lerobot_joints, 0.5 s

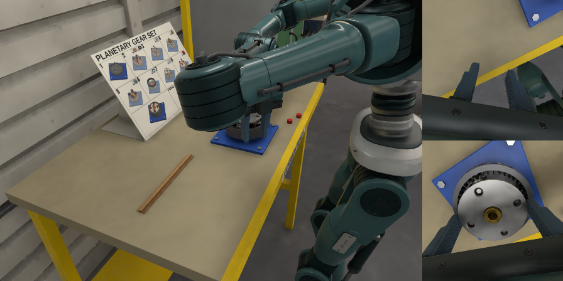R joints 71 16 -91 105 -110 89 -75, 361 5 84, 1 0 -100, -27 -96 0, 97. L joints 81 56 -99 143 73 -85 45, 272 182 131, 2 2 -100, -69 -73 -3, 40. Torso joints 491. Base. Camera 58 828 563, 39 -74 -55, -90 -44 -4
{"right_j1.pos": 70.6, "right_j2.pos": 15.9, "right_j3.pos": -91.0, "right_j4.pos": 104.9, "right_j5.pos": -110.4, "right_j6.pos": 88.9, "right_j7.pos": -74.7, "right_grip.pos": 88, "left_j1.pos": 81.3, "left_j2.pos": 55.9, "left_j3.pos": -99.0, "left_j4.pos": 142.7, "left_j5.pos": 72.7, "left_j6.pos": -85.4, "left_j7.pos": 44.8, "left_grip.pos": 36, "t1.pos": 491.4, "forward.pos": 0.0, "left.pos": 0.0, "turn_left.pos": 0.0}

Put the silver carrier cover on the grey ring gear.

{"right_j1.pos": 69.7, "right_j2.pos": 15.8, "right_j3.pos": -91.9, "right_j4.pos": 104.1, "right_j5.pos": -111.6, "right_j6.pos": 87.8, "right_j7.pos": -75.0, "right_grip.pos": 79, "left_j1.pos": 81.3, "left_j2.pos": 55.8, "left_j3.pos": -99.0, "left_j4.pos": 142.7, "left_j5.pos": 72.7, "left_j6.pos": -85.4, "left_j7.pos": 44.8, "left_grip.pos": 36, "t1.pos": 491.5, "forward.pos": -0.1, "left.pos": 0.0, "turn_left.pos": 0.0}
